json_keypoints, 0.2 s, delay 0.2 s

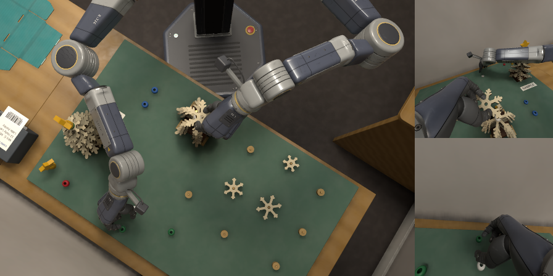R 742 -326 71, 38 19 -91, 52 -85 4, 20, tips 15 22 124, 15 71 125, 6 43 74, -10 40 66, -21 39 60. L 483 -78 246, -25 -34 -91, -80 60 -1, 11, tips 16 -30 124, 15 -67 126, 7 -44 69, -10 -41 61, -22 -40 55. Base. Camera 651 -78 1173, -12 1 -99, 7 100 0
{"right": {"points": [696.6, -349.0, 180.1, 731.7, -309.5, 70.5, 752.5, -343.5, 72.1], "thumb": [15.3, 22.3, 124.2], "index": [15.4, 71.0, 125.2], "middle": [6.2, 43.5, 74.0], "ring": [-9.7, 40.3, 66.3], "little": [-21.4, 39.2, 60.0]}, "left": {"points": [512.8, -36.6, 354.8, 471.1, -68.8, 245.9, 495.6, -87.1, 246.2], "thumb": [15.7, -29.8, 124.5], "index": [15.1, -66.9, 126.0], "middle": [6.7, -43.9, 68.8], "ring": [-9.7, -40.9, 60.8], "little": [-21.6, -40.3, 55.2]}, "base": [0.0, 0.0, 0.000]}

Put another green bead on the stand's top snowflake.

{"right": {"points": [712.0, -353.0, 174.7, 748.8, -314.9, 65.2, 768.2, -349.8, 66.9], "thumb": [15.4, 22.3, 124.2], "index": [15.3, 70.3, 125.2], "middle": [6.1, 43.6, 74.2], "ring": [-9.7, 40.3, 66.4], "little": [-21.2, 39.3, 60.0]}, "left": {"points": [512.5, -36.7, 354.9, 475.1, -72.0, 246.1, 491.1, -84.0, 246.3], "thumb": [15.0, -35.8, 123.4], "index": [15.1, -60.7, 124.9], "middle": [6.6, -43.7, 69.2], "ring": [-9.9, -40.2, 61.1], "little": [-21.3, -40.3, 55.1]}, "base": [-0.1, -0.2, 0.001]}
